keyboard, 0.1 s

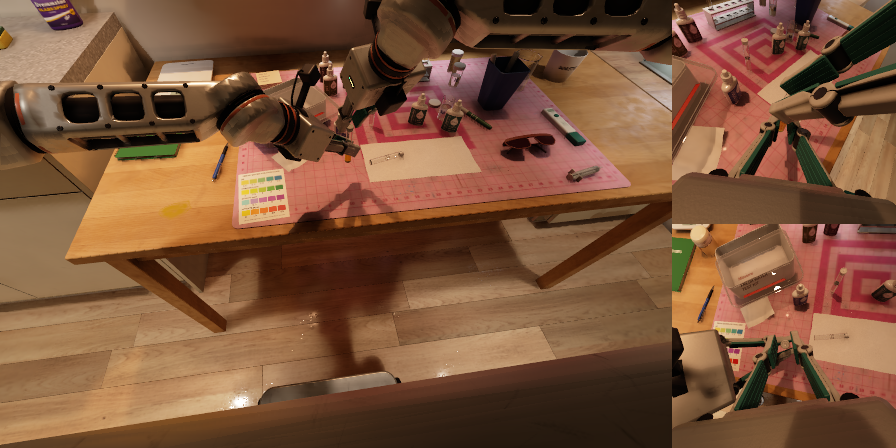R 28 338 471, -25 85 46, 89 1 46, 24. L 27 403 471, 61 64 47, 61 1 -79, 12. Camera 503, 0 83 56, 100 0 0

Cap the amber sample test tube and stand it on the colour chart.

R> d3 r9 s3 z40 L> x12
